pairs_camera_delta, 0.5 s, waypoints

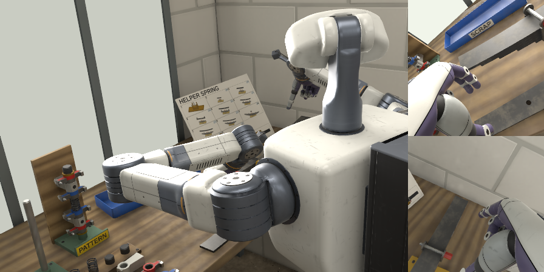R 335 -124 1625, -15 82 56, 65 -35 67, 72, tips 15 -12 123, 15 106 124, 6 44 74, -10 40 66, -21 39 60. L 52 173 1311, 9 92 38, 78 18 -60, 60, tips 15 -9 124, 24 -84 126, 6 -84 125, -10 -40 66, -22 -39 60. Base. Camera 1598, -9 -92 -38

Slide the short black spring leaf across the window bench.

R: position x=+6 y=+58 z=+24 grip=-1 thumb thumb_x=+0 thumb_y=+0 thumb_z=+0 index index_x=+0 index_y=+0 index_z=+0 middle middle_x=+0 middle_y=+0 middle_z=+0 ring ring_x=+0 ring_y=+0 ring_z=+0 little little_x=+0 little_y=+0 little_z=+0 | L: position x=+7 y=+72 z=+30 grip=+1 thumb thumb_x=+0 thumb_y=+0 thumb_z=+0 index index_x=+0 index_y=+0 index_z=+0 middle middle_x=+0 middle_y=+0 middle_z=+0 ring ring_x=+0 ring_y=+0 ring_z=+0 little little_x=+1 little_y=+0 little_z=+0 | base forward=+0 left=+0 turn_left=+0.0
